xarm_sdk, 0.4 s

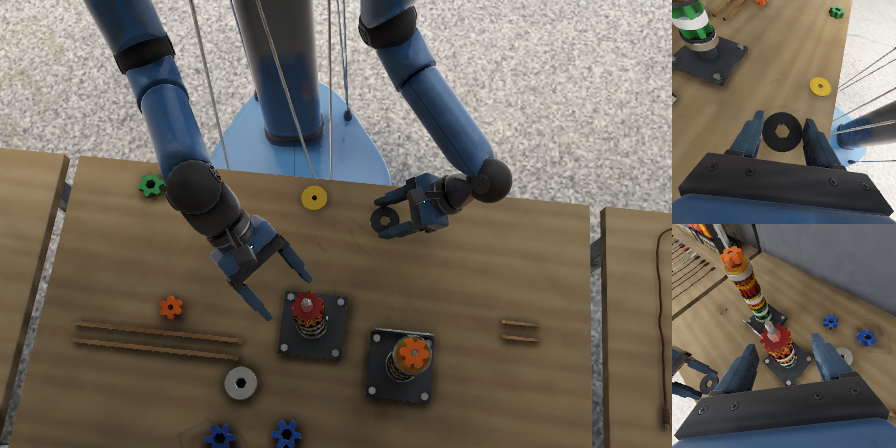R 537 40 238, 54 51 -67, 68 -73 0, 74. L 364 216 70, 6 -74 -67, -100 -8 0, 54. Base. Camera 733 128 1220, -30 0 -95, 2 100 -1
right.set_servo_cartesian([536.7, 39.5, 237.9, 179.7, -48.1, 43.3])
right.set_gripper_position(670)
left.set_servo_cartesian([364.2, 215.6, 69.7, -179.7, -47.7, -85.5])
left.set_gripper_position(488)
base.move(0.0, 0.0, 0.0)

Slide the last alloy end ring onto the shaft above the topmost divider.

right.set_servo_cartesian([565.2, -43.6, 195.1, 179.8, -48.1, 38.8])
left.set_servo_cartesian([413.4, 184.2, 151.5, -179.8, -48.2, -83.2])
left.set_gripper_position(398)
base.move(0.1, -0.1, 0.0)
